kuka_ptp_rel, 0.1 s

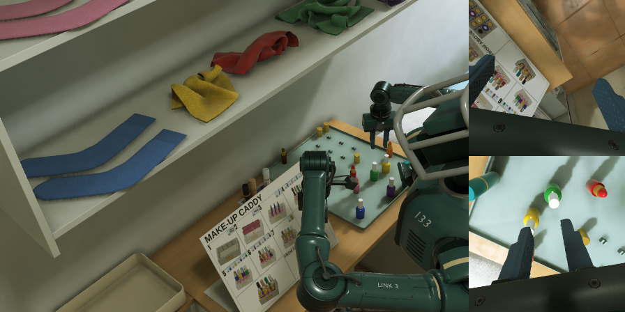R joints 95 133 -98 111 85 -87 64, 128 -601 155, 0 -1 -100, 100 8 0, 32. L joints 101 9 -76 100 -76 104 -86, 351 -32 330, 0 0 -100, 0 100 0, 110. Torso joints 403. Base. Camera 361 987 1362, 13 -78 -61, -99 -8 -12

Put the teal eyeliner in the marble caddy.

R: PTP_REL {A1 0.00, A2 0.05, A3 0.02, A4 0.04, A5 0.00, A6 0.00, A7 -0.01}
L: PTP_REL {A1 0.01, A2 0.02, A3 0.02, A4 0.06, A5 0.01, A6 0.00, A7 0.05}
SET_base({forward 12.2, left 12.2, turn_left -1.85})
